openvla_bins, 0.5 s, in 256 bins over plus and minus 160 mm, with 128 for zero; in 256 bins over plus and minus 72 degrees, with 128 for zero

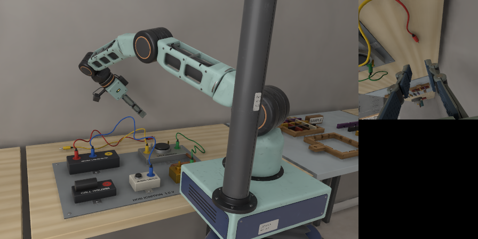R -167 -35 1298, 56 59 58, -47 -36 81, 32. Base. Camera 524, 6 -95 -31

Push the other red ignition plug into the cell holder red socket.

139 166 154 127 125 117 60 128 128 128
